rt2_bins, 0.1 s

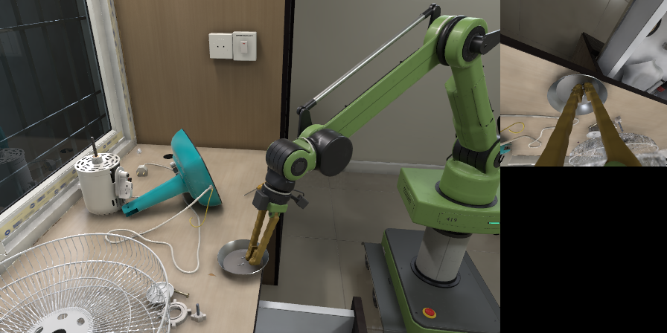R 608 -724 23, 21 -27 -94, 80 60 1, 2. Camera 1252 -644 606, -88 -12 -46, -13 99 0

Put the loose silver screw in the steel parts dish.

0 128 128 128 128 128 128 211
